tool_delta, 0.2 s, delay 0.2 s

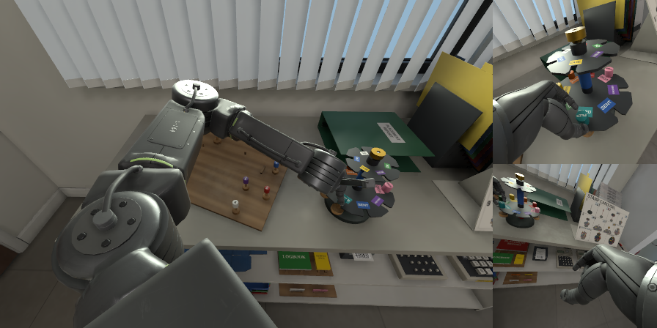R 476 352 -65, -22 96 15, 56 0 83, 26, tips 13 13 104, 13 66 106, 5 37 62, -8 34 56, -18 33 50. L 254 442 329, 39 91 -15, -33 -2 -94, 20, tips 12 -16 105, 13 -59 106, 6 -37 57, -8 -35 50, -19 -34 45. Base. Head 49 45. Camera 554, 0 70 71, 100 0 0

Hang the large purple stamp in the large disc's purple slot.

R500500500500500500499t500500500m500500500r500500500l500500500 L443492424500483522507t500504500i499493500m499500505r500500503l500500502 B500500500 E499500
